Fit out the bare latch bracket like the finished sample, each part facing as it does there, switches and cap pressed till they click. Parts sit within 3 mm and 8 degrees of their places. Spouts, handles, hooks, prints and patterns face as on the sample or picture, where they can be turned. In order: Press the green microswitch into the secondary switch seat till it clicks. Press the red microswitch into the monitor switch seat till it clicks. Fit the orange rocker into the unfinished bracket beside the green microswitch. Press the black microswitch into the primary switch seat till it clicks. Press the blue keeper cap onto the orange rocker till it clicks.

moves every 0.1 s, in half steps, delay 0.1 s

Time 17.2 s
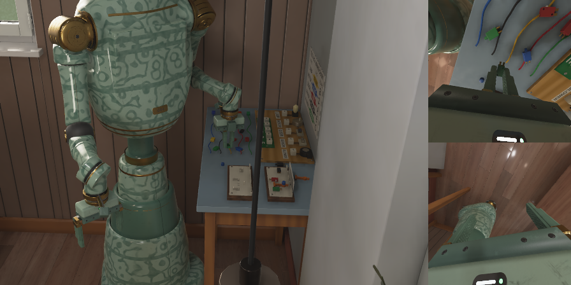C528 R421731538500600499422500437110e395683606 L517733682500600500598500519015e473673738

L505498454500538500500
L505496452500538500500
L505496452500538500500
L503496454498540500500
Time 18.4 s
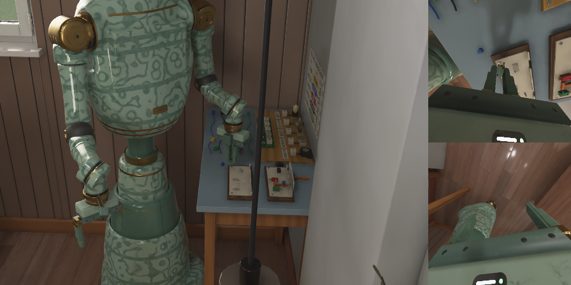C528 R421731538500600499422500437110e395683606 L520733652500600501580500439015e496681719

L505498454498538500500
L505498454500538500500
L503498452500538500500
L503500452500538500500
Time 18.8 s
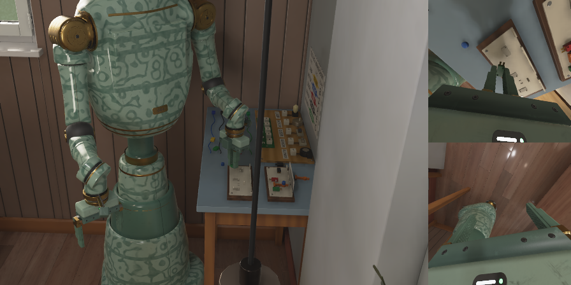C528 R421731538500600499422500437110e395683606 L521732643500600501559500419015e503682711

L505500454498538502500
L505498454498540502500
L505498454500540500500
L503498454500538500500
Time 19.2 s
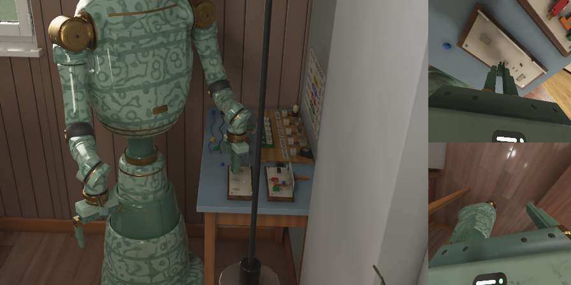C528 R421731538500600499422500437110e395683606 L522732633500600500534500406015e509681702

L504498456498536500500
L504500458498536500500e514496461
L504500462500532500500
L501500468500526500500
